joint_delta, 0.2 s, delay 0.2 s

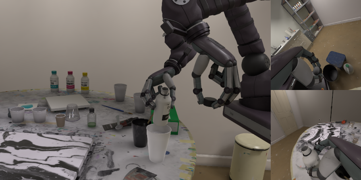R joints -22 23 -13 113 93 6 -62, 587 -6 209, 11 64 -76, 98 -18 -1, 43, tips 15 11 140, 25 68 141, 7 69 141, -10 36 58, -23 36 52. L joints -38 40 -34 79 -22 99 142, 572 243 303, 0 0 -100, 64 -77 0, 22, tips 15 -22 139, 24 -57 141, 6 -60 141, -10 -36 57, -23 -36 51. Torso joints 485. Camera 916 749 484, -29 -92 -27, -96 29 4

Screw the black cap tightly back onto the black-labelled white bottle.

R286589280563978667202485t504548486i496474491m498474489r500500500l500500500 L469525516476529530538485t502490498i499505498m500506497r500500500l500500500
